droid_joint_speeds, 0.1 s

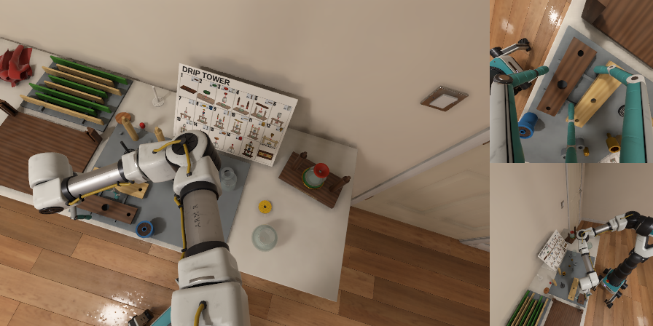R joints 68 37 -95 96 70 -74 123, 567 -157 54, 0 0 -100, 49 -87 0, 105, tips 0 -59 199, 51 29 199, -51 29 200. Torso joints 449. Base. Camera 124 -294 1001, 20 -33 -92, -69 -72 10

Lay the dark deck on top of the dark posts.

[-0.09, -0.05, -0.02, -0.12, -0.07, 0.09, -0.03, 0.38, 0.000, 0.000, 0.000, 0.000, 0.000, 0.000, 0.000, 0.000, 0.000, 0.000, 0.000, 0.000, 0.00]
